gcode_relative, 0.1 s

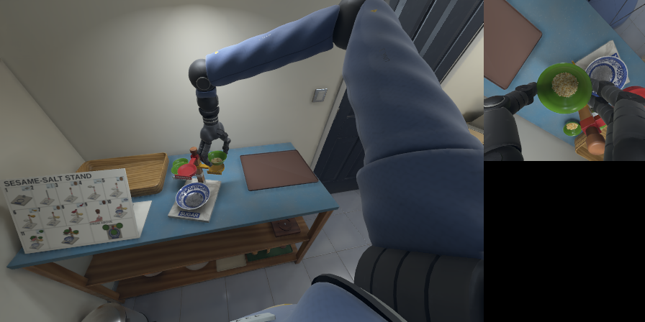R 733 -141 229, 0 -1 -100, -41 91 -1, 82, tips 0 -57 176, 15 48 178, -15 47 178. Base. Head -22 40. Camera 136 -35 703, 71 -28 -64, -37 -93 0

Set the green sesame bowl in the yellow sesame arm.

G91 G1 X0.3 Y0.7 Z-4.0 A0.0 B0.0 C0.0 S67.2
